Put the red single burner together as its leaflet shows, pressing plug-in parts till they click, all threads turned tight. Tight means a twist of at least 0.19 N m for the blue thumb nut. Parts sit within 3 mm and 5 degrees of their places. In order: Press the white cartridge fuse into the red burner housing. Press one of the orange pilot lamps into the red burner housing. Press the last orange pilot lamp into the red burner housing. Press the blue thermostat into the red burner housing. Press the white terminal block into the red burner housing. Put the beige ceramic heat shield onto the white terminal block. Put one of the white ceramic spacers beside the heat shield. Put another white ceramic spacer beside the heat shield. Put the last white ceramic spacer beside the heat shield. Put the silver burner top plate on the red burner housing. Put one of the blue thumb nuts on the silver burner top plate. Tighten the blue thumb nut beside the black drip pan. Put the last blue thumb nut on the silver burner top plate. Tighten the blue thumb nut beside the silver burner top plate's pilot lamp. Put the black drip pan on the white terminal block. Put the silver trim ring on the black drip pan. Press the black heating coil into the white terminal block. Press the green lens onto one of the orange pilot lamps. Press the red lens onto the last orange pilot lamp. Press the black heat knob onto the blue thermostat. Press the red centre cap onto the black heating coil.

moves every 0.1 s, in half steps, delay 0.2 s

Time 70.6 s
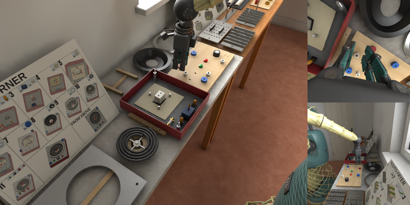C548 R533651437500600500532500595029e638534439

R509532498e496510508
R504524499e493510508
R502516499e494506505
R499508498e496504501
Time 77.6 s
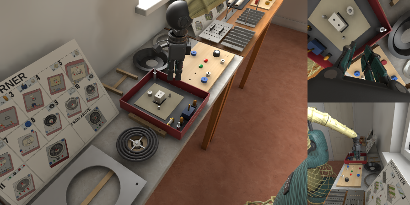C548 R527646419499600500495499600026e633532437

R597500544500464497503
R594506544500468497500
R586508540502472499500
R565510528502482499500e577542514
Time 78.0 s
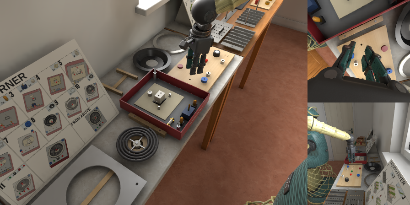C548 R550647430499600500466500594029e663543445

R541512517500490497500
R520512510
R508510504
hold
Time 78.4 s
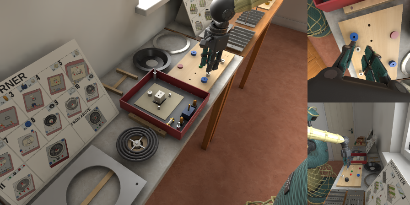C548 R562649435499600500456499590029e675549447

hold
hold
hold
hold
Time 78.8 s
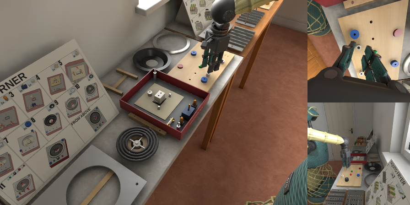C548 R563650436500600500455500589029e675550447

hold
R510512503
R516526505
R515532506
R508530504
R503522500
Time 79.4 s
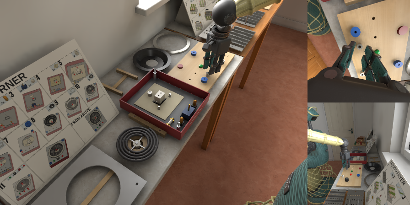C548 R566654436500600500455500589029e677551448

R499514498e500512507
R499508498e502510506
R500506500e502504503
Re501500502
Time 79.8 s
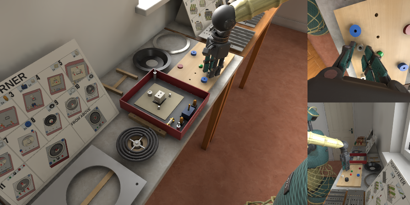C548 R566658437500600500455500589029e676553449

hold
hold
R500500500501500502482
hold
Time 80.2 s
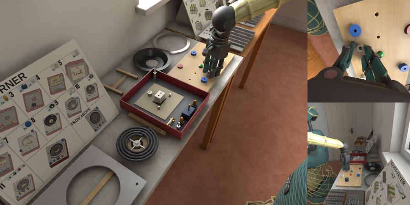C548 R566659437500600500455500589029e676554450

hold
hold
hold
R500500497499500498493
hold
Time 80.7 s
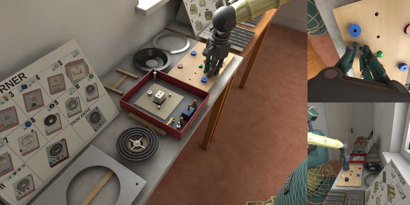C548 R566659437499600501455499589017e677554450

R499500498500500500500
hold
R499496498
R495476496500502500500
R488452491500504500500
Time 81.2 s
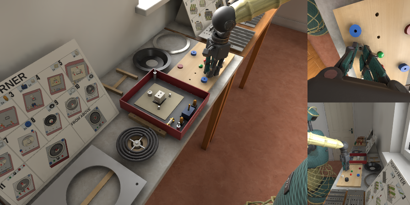C548 R566659437500600500455500589017e676554450

R468442474500506500500
R444446457500510500500
R426464446500512500500e417446481
R421480440500514500500e405454482
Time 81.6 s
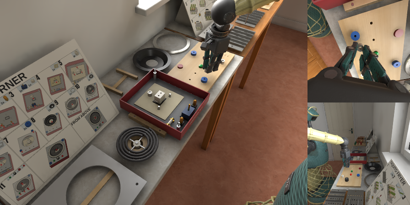C548 R561649433499600501458499591017e675549447

R420492438498514501500e401458480
R418496439498514501500e399462477
R417500438498514501500e399468474
R418502439500514503500e402474472
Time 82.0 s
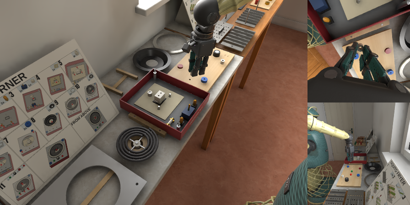C548 R545645421500600501468499595017e654537442

R426506443500512503500e411482473
R434508450498510501500e420488475
R452510464498508501500e441494482
R469512479
